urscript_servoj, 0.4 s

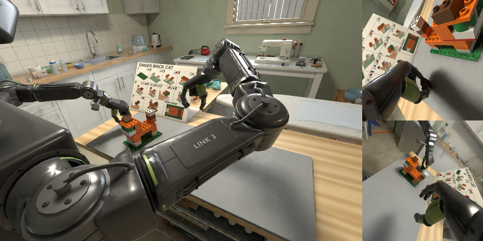R joints 95 33 -76 68 119 -85 -53, 539 -121 196, -1 1 -100, -3 100 1, 46, tips 15 16 124, 24 77 126, 6 77 125, -10 40 66, -22 39 59. L joints 88 68 -94 112 71 -49 7, 497 268 50, 13 15 -98, -76 64 0, 15, tips 15 -26 124, 15 -67 125, 7 -45 63, -10 -43 56, -22 -42 51. Torso joints 372. Base. Camera 0 -407 490, 72 47 -51, 52 -86 -6
servoj([1.6579, 0.5708, -1.3346, 1.1882, 2.0700, -1.4781, -0.9283]) # right
rq_move(133) # right
set_thumb([0.015, 0.016, 0.124]) # right
set_index([0.024, 0.077, 0.126]) # right
set_middle([0.006, 0.077, 0.125]) # right
set_ring([-0.010, 0.040, 0.066]) # right
set_little([-0.022, 0.039, 0.059]) # right
servoj([1.5274, 1.1869, -1.6325, 1.9568, 1.2469, -0.8550, 0.1177]) # left
rq_move(216) # left
set_thumb([0.015, -0.026, 0.124]) # left
set_index([0.015, -0.067, 0.125]) # left
set_middle([0.007, -0.045, 0.063]) # left
set_ring([-0.010, -0.043, 0.056]) # left
set_little([-0.022, -0.042, 0.051]) # left
set_torso([0.372])
set_base([0.000, 0.000, 0.0000])

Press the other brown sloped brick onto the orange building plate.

set_thumb([0.015, 0.015, 0.124]) # right
set_middle([0.006, 0.078, 0.125]) # right
set_ring([-0.010, 0.040, 0.065]) # right
set_little([-0.021, 0.039, 0.059]) # right
servoj([1.4887, 1.1646, -1.6555, 2.1313, 0.7660, -0.9777, 0.3633]) # left
rq_move(255) # left
set_thumb([0.017, -0.043, 0.119]) # left
set_index([0.018, -0.049, 0.119]) # left
set_middle([0.007, -0.044, 0.063]) # left
set_little([-0.021, -0.042, 0.051]) # left
set_base([0.000, 0.000, 0.0002])
